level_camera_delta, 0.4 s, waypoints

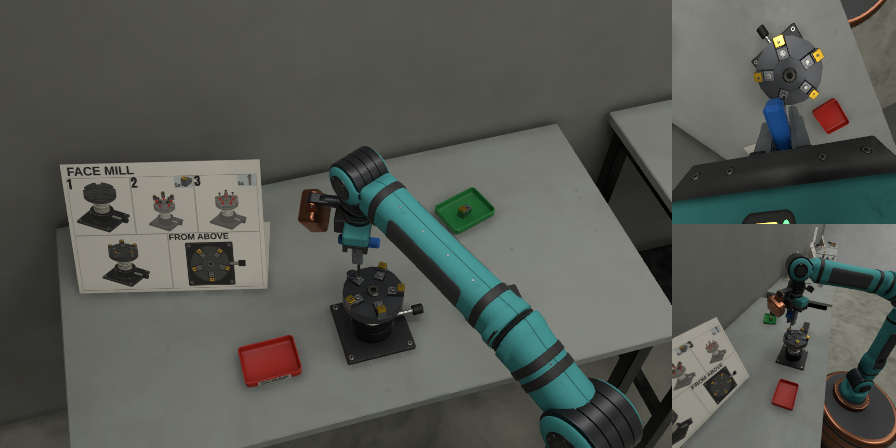R 24 1256 930, 0 100 -1, -15 -1 -99, 15. Camera 2374, -1 78 62, 100 2 0

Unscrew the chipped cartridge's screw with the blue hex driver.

R500508500500435501485
